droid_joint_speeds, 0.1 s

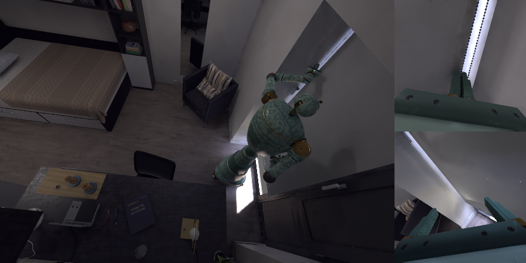R joints -43 20 -21 109 -70 13 -103, 196 -92 1083, 70 61 -37, 52 -79 -31, 110. L joints 81 60 -58 112 26 -100 -82, 547 431 1699, 79 57 21, 58 -81 1, 3. Torso joints 670. Base. Camera -903 -447 2445, 22 47 -85, 96 -25 11

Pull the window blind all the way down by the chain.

[0.00, 0.00, -0.01, 0.00, 0.00, -0.01, 0.01, 0.00, -0.11, 0.03, -0.03, 0.04, -0.09, 0.01, 0.11, 1.00, 0.000, 0.000, 0.000, 0.00]
